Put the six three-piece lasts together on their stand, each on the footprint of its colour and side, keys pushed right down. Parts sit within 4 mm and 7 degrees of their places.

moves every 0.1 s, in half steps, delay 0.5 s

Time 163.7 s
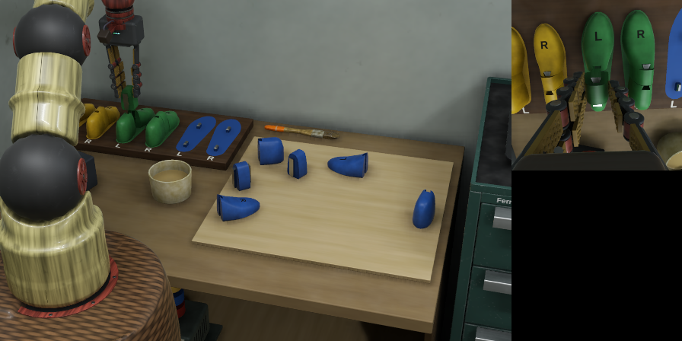C533 R417733705500600500596500471028e417621607

R502510498
R502508498
R502508498
R500508498
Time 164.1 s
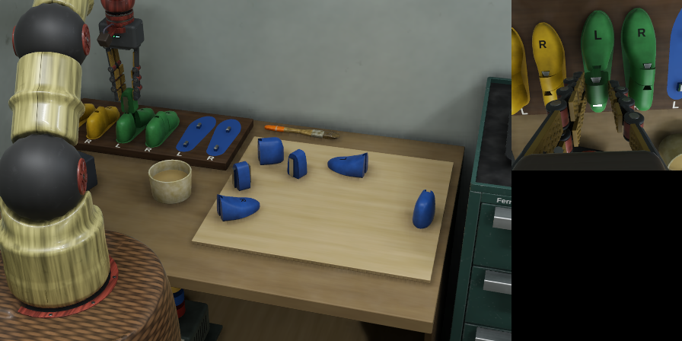C533 R417733705500600501596501471028e417620607

R501508496
R501508496
R501508496
R502508498
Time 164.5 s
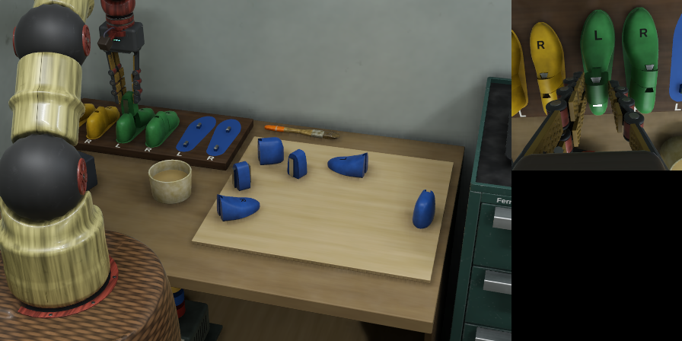C533 R417736705500600500596501471028e417622608

R502506498
R502508498
R500508498
R501508496
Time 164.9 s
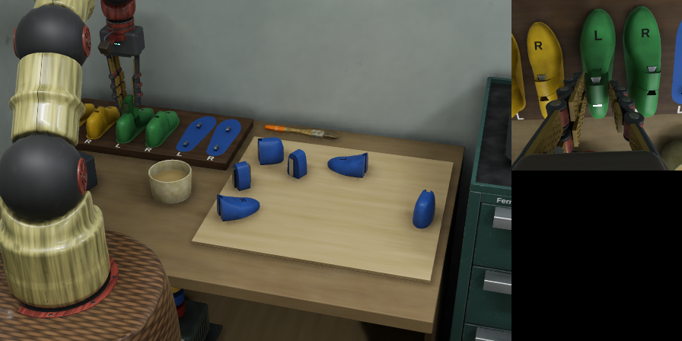C533 R417739705500600500596500471028e417623609

R501508496
R501508496
R500508498
R502506498
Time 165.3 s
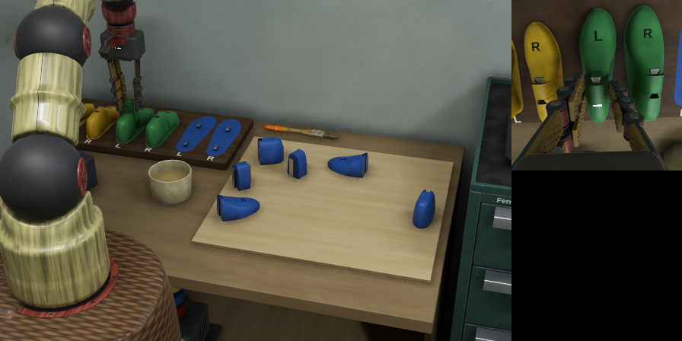C533 R417741705500600500596501471028e417625609

R503504496
hold
hold
R500496498500500500510
